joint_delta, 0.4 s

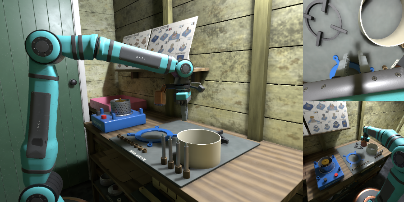R joints 22 4 101 -2 72 -147, 653 -251 145, 4 -5 -100, -82 -57 0, 24. Camera 25 -885 391, 56 81 -18, 82 -58 -4

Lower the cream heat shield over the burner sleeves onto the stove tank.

R565560440519527478500
